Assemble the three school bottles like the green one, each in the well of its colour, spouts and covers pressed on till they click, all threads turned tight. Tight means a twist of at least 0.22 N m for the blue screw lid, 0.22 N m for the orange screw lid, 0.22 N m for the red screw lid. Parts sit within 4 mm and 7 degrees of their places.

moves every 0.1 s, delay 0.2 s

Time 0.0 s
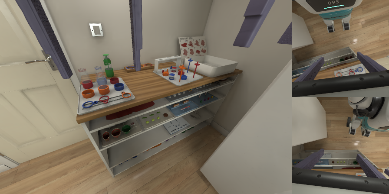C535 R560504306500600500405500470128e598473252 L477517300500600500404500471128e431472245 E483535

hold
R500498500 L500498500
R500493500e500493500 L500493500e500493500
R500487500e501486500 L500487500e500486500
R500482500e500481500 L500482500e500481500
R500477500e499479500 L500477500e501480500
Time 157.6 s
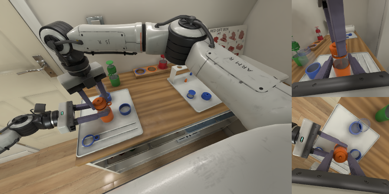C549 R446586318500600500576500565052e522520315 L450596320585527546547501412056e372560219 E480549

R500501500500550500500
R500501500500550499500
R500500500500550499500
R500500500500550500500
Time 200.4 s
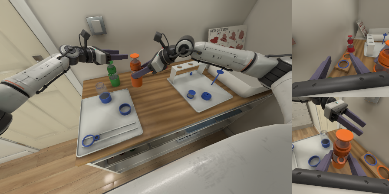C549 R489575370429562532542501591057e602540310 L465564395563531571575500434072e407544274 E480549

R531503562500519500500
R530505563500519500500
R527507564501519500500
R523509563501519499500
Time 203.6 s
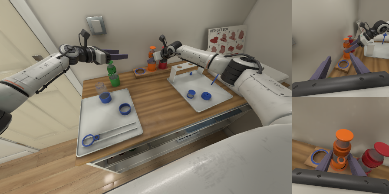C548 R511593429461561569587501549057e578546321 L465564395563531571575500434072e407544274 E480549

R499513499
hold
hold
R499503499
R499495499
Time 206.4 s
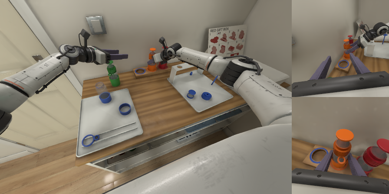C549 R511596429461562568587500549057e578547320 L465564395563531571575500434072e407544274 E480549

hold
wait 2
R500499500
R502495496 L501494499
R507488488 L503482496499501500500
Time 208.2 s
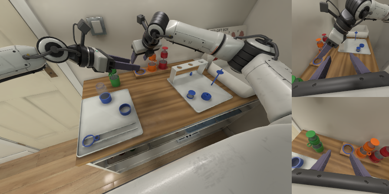C549 R486570388468576556587500550073e576531322 L486557351572546553562493422072e388522259 E480549

R486497489498499499500 L503503486501498500500e501476493
R486496489498500499500 L502503486501498500500e501478493
R486496489498500499500 L502505485501498500500e498492494
R486497489498500499500 L502506485502497500500e493506494
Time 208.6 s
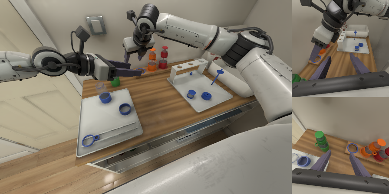C549 R479568382469579553587500550073e570528323 L487558344570545556565495424072e387513255 E480549

R485498488498500499500 L501506486502496500500e490518495
R484497488498500499500 L501507487502496499500e487530495
R484497488498500499500 L500506488503495498500e488537495
R484498488498500499500 L499506489503495499500e489538494
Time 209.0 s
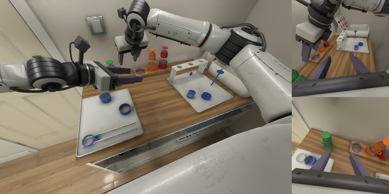C549 R472566377471581550587500550073e562526324 L488561337567543561569497427072e383518252 E480549

R485498488498500499500 L499506489503495499500e492533494
R483498486498499499500 L499508488503495499500
R475500481497499498500 L498517486504494498500
R467502475496500497500 L497526485505493498500
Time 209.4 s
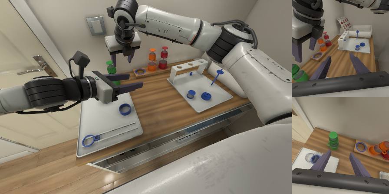C549 R465566371472583548587500550073e554524324 L487564332562539568574498433072e379534249 E480549

R462506471496500497500 L497528486504493497500e501560483
R458515468495500497500 L498525491503496498500e507563479
R459526469494500497500 L499522496502498500500e510554479
R468537475494500496500 L499513499e507529487
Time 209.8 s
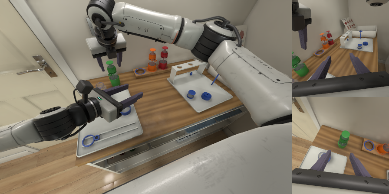C549 R452567361475587543586500550073e542523323 L486573326557533575580499440072e379552245 E480549

R480541484495499497500
R490535492497499499500
R496524497498500500500
R499511499
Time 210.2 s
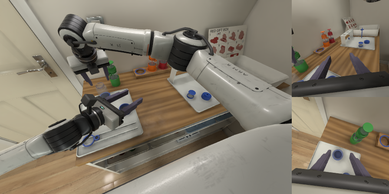C549 R438582350480592535586499551073e525528318 L486579325556531577581501441072e382566239 E480549

hold
hold
R500509500
R499517499
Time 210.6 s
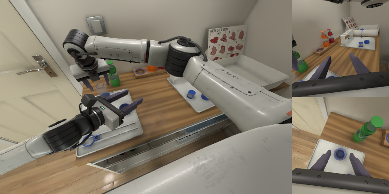C549 R436588349480592533586500551073e524532317 L486579325556532577581500441072e382566239 E480549

R499520499
R500519499
R500516500
R500511501
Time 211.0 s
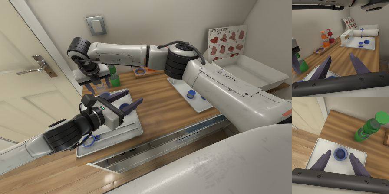C549 R436595349480592533586500550073e524536317 L486579325556532577581500441072e382566239 E480549

R500506500
hold
hold
R500500500500500500481
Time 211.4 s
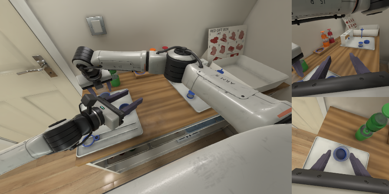C549 R436599349480592534586500551073e524537317 L486579325556532577581500441072e382566239 E480549

hold
hold
hold
hold
hold
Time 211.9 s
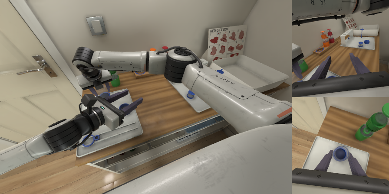C549 R436599349480592534586500551057e524537317 L486579325556532577581500441072e382566239 E480549

hold
R500499500500500500496
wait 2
R500500500
R500498500
R501489500
R503479500500499500500
R516473502500496500500
R530472505500493500500
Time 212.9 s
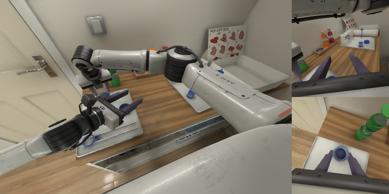C549 R436597349480592534586500551057e524536317 L486579325556532577581500441072e382566239 E480549

R541478506499491500500
R546486506499490499500
R548491507500491499500
R549493507500491499500
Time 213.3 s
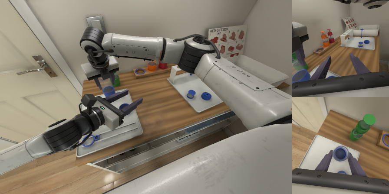C549 R448586351477592532581500559057e538531322 L486579325556532577581500441072e382566239 E480549

R549496507499491499500
R549498506499491500500
R549500506499491500500
R549502507499491499500
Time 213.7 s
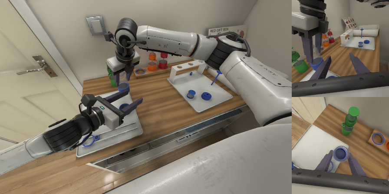C549 R470582354473592528572500570057e561532324 L486579325556532577581500441072e382566239 E480549

R549504507500491499500
R548507506500491500500
R546511506499491500500
R541514506499492499500
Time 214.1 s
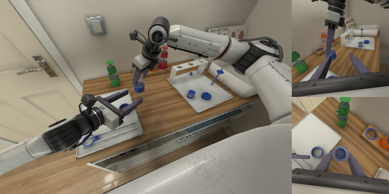C549 R494584357469592523560500580057e589535318 L486579325556532577581500441072e382566239 E480549

R528516504500494499500
R516516502500496500500
R507510501500498500500
hold
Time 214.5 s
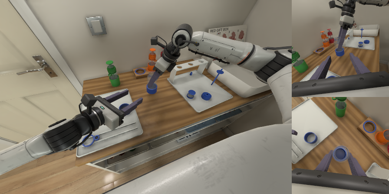C549 R510590359467592519551500586057e599538312 L486579325556532577581500441072e382566239 E480549

hold
hold
hold
R500504499
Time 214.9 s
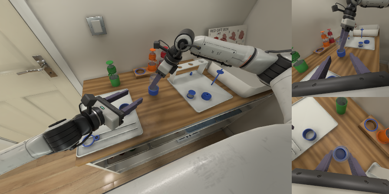C549 R511592359466592519550500587057e600538312 L486579325556532577581500441072e382566239 E480549

R500509499
R500511499
R500510499
R500509500
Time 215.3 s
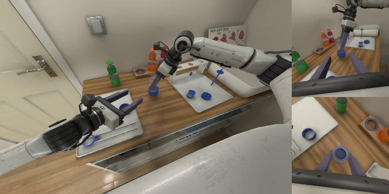C549 R511593359466592519550500587057e600539312 L486579325556532577581500441072e382566239 E480549

R500508500
R500508500
R500507500
R500505500
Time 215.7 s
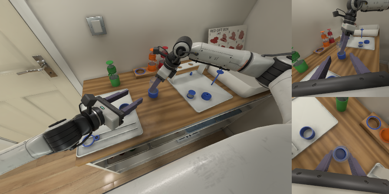C549 R511598359466592519550500587057e600541311 L486579325556532577581500441072e382566239 E480549

hold
R500501500
hold
R500500500
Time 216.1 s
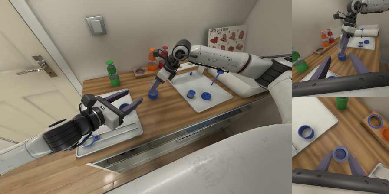C549 R511600359466592519550500587057e600541311 L486579325556532577581500441072e382566239 E480549

hold
R500500500500500500513
hold
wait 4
R500498500 L499500501
